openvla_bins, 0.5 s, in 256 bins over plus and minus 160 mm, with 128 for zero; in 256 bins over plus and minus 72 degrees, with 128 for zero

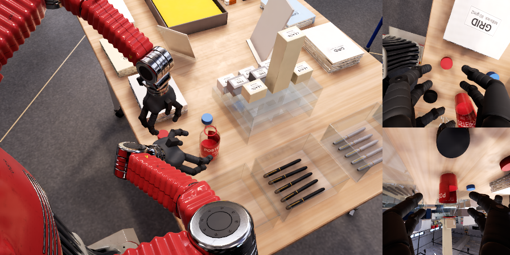R 6 65 932, 62 -5 79, -63 -62 46, 90, tips 18 -53 147, 18 53 147, -18 53 147, -18 -53 147. L -91 -19 1011, 0 59 81, 74 -54 40, 57, tips 18 37 147, 18 -36 147, -18 -36 147, -18 37 147. Camera 1695, 0 -59 -81

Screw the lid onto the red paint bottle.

129 129 135 129 129 127 183 128 128 128 128 128 128 128 128 128 128 128 128 128 138 141 128 128 128 116 128 128 128 128 128 128 128 128 128 128 128 128
